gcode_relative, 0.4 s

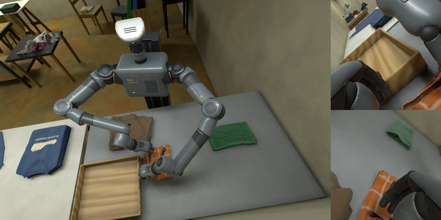R 422 2 72, 0 -8 -100, -13 99 -8, 26, tips 17 25 123, 25 68 125, 6 68 124, -14 68 121. L 560 39 73, 2 -7 -100, -15 99 -7, 26, tips 17 -25 124, 25 -68 125, 6 -69 124, -14 -68 121. Base. Camera 736 249 999, -55 -13 -82, -8 99 -10

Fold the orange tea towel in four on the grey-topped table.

T1 G91 G1 X-0.6 Y1.9 Z11.2 A0.8 B0.0 C0.0 S26.5
T2 G91 G1 X-0.7 Y2.2 Z11.6 A0.3 B-0.1 C0.0 S26.5
